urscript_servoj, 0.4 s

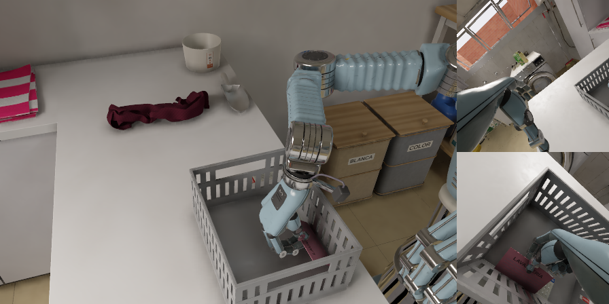R joints 84 44 -63 94 80 -93 67, 518 -36 872, -67 1 -74, 74 -1 -67, 0, tips 16 77 125, 26 90 127, 7 91 127, -9 63 59, -22 62 52. L joints 90 95 -34 120 87 -88 51, 495 246 1175, 0 0 -100, -100 0 0, 108, tips 16 -23 126, 25 -155 127, 6 -155 127, -11 -156 122, -28 -156 103. Torso joints 303. Camera 805 397 1523, -23 -73 -64, -95 30 0
servoj([1.4728, 0.7713, -1.0948, 1.6464, 1.3920, -1.6230, 1.1641]) # right
rq_move(255) # right
set_thumb([0.016, 0.077, 0.125]) # right
set_index([0.026, 0.090, 0.127]) # right
set_middle([0.007, 0.091, 0.127]) # right
set_ring([-0.009, 0.063, 0.059]) # right
set_little([-0.022, 0.062, 0.052]) # right
servoj([1.5749, 1.6561, -0.6010, 2.0948, 1.5260, -1.5375, 0.8934]) # left
rq_move(0) # left
set_thumb([0.016, -0.023, 0.126]) # left
set_index([0.025, -0.155, 0.127]) # left
set_middle([0.006, -0.155, 0.127]) # left
set_ring([-0.011, -0.156, 0.122]) # left
set_little([-0.028, -0.156, 0.103]) # left
set_torso([0.303])

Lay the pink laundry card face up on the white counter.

servoj([1.5758, 0.7718, -1.0367, 1.5672, 1.4717, -1.7191, 1.1151]) # right
set_thumb([0.017, 0.084, 0.123]) # right
set_index([0.024, 0.086, 0.126]) # right
set_middle([0.007, 0.087, 0.125]) # right
set_ring([-0.010, 0.065, 0.058]) # right
set_little([-0.021, 0.062, 0.051]) # right
